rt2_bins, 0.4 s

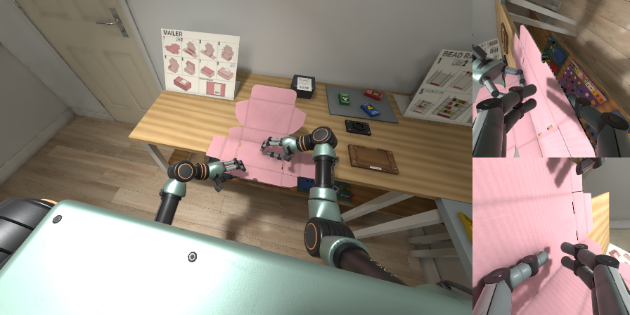R 553 -23 23, 7 76 -65, 19 63 75, 17, tips 0 -13 142, 12 22 147, -12 22 147. L 425 80 22, 46 -69 -56, -32 46 -83, 43, tips 0 31 146, 12 -29 147, -12 -29 147. Base. Head 13 57. Camera 117 15 619, 53 12 -84, 22 -97 0

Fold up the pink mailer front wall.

0 128 128 128 128 128 128 177 128 121 129 128 128 128 128 128 128 142 124 158 133 131 111 191 128 128 127 128 128 128 128 128 128 128 128 128 128 128
